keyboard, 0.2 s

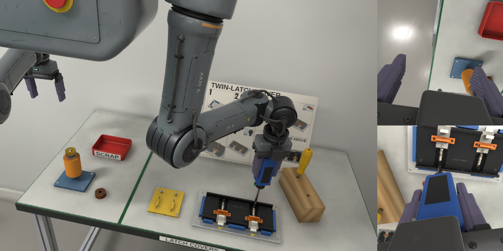R 278 629 712, 0 100 0, -99 0 -13, 46. L -442 566 965, 6 100 -1, 98 -6 -19, 94. Base. Camera 1614, 4 56 83, 100 -8 0

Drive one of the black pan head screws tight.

R> x10
